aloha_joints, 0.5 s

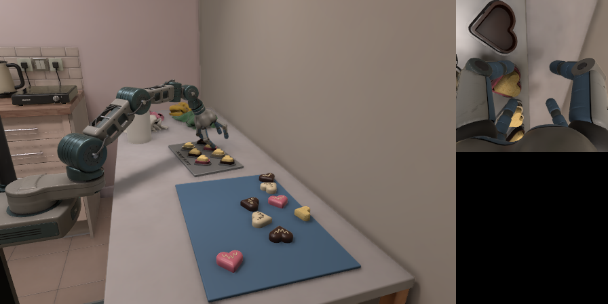R joints 0 -40 52 46 27 53 52, 766 322 66, 50 6 -87, 70 -62 36, 89, tips 0 -55 157, 54 0 157, 0 53 157, -54 0 158. Torso joints 579. Base. Camera 394 -1010 517, 29 89 -35, 95 -30 1
[-0.004, -0.703, 0.915, 0.805, 0.472, 0.918, 0.910, 0.56, 0.000, -0.055, 0.157, 0.054, 0.000, 0.157, 0.000, 0.053, 0.157, -0.054, 0.000, 0.158, 0.579, 0.000, 0.000, 0.000]

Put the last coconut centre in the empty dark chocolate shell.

[0.078, -0.737, 0.818, 0.869, 0.478, 0.922, 0.894, 0.55, 0.000, -0.055, 0.157, 0.054, 0.000, 0.158, 0.000, 0.053, 0.157, -0.053, 0.000, 0.158, 0.579, 0.000, 0.000, 0.000]
